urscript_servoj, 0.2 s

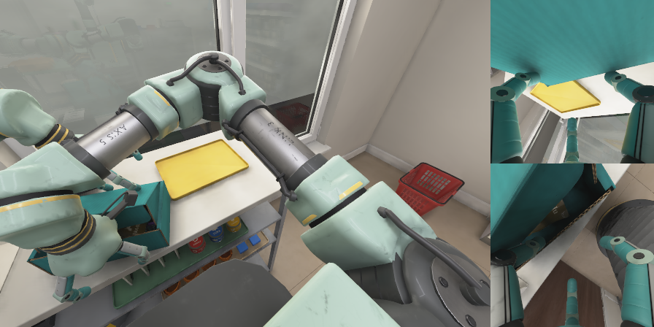R joints 108 2 -96 115 -117 96 83, 378 75 895, 21 4 -98, -98 1 -21, 95, tips 0 -54 147, 48 28 147, -49 28 147. L joints 102 21 -97 77 -85 81 99, 569 -1 934, -1 -46 -89, 33 83 -44, 108, tips 0 62 146, 52 -32 146, -54 -32 146. Torso joints 243. Base. Camera 94 -49 1288, 61 -45 -65, -59 -81 0
servoj([1.8854, 0.0428, -1.6760, 2.0032, -2.0472, 1.6774, 1.4530]) # right
rq_move(85) # right
set_thumb([0.000, -0.054, 0.147]) # right
set_index([0.048, 0.028, 0.147]) # right
set_middle([-0.049, 0.028, 0.147]) # right
servoj([1.7827, 0.3624, -1.6886, 1.3381, -1.4766, 1.4140, 1.7319]) # left
rq_move(62) # left
set_thumb([0.000, 0.062, 0.146]) # left
set_index([0.052, -0.032, 0.146]) # left
set_middle([-0.054, -0.032, 0.146]) # left
set_torso([0.243])
set_base([0.000, 0.000, 0.0000])

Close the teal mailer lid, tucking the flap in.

servoj([1.9176, 0.0021, -1.7171, 2.0462, -2.1308, 1.6982, 1.5358]) # right
rq_move(80) # right
set_thumb([0.000, -0.058, 0.146]) # right
set_middle([-0.050, 0.028, 0.146]) # right
servoj([1.7757, 0.3697, -1.6992, 1.3757, -1.5027, 1.3840, 1.7535]) # left
rq_move(44) # left
set_thumb([0.000, 0.062, 0.147]) # left
set_index([0.073, -0.023, 0.144]) # left
set_middle([-0.054, -0.031, 0.146]) # left
